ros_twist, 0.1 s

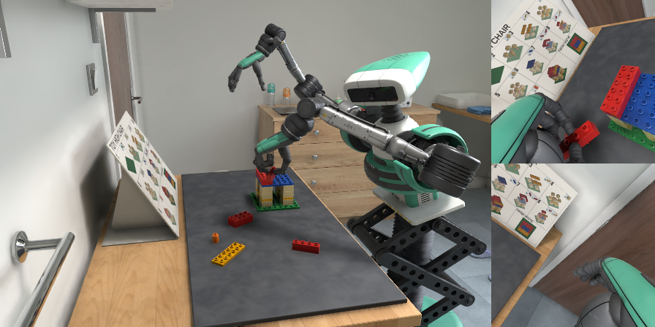R 541 -278 311, 0 -1 -100, 100 0 0, 96, tips 15 -12 123, 21 106 124, 4 106 125, -13 107 122, -28 104 102. L 567 199 142, 1 0 -100, -85 53 0, 4, tips 18 -33 107, 18 -59 109, 7 -45 63, -10 -43 56, -22 -42 51. Base. Camera 804 1152 513, -16 -93 -32, -98 18 -1

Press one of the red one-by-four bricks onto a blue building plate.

right_twist: {linear: {x: 0.000, y: 0.000, z: 0.000}, angular: {x: 0.00, y: 0.00, z: 0.00}}
right_gripper: {position: 0.096}
right_thumb: {thumb_x: 0.000, thumb_y: 0.000, thumb_z: 0.000}
right_index: {index_x: 0.000, index_y: 0.000, index_z: 0.000}
right_middle: {middle_x: 0.000, middle_y: 0.000, middle_z: 0.000}
right_ring: {ring_x: 0.000, ring_y: 0.000, ring_z: 0.000}
right_little: {little_x: 0.000, little_y: 0.000, little_z: 0.000}
left_twist: {linear: {x: -0.071, y: -0.076, z: 0.015}, angular: {x: 0.04, y: 0.03, z: -1.17}}
left_gripper: {position: 0.000}
left_thumb: {thumb_x: 0.000, thumb_y: 0.000, thumb_z: 0.000}
left_index: {index_x: 0.000, index_y: 0.000, index_z: 0.000}
left_middle: {middle_x: 0.000, middle_y: 0.000, middle_z: 0.000}
left_ring: {ring_x: 0.000, ring_y: 0.000, ring_z: 0.000}
left_little: {little_x: 0.000, little_y: 0.000, little_z: 0.000}
cmd_vel: {linear: {x: 0.000, y: 0.000}, angular: {z: 0.00}}
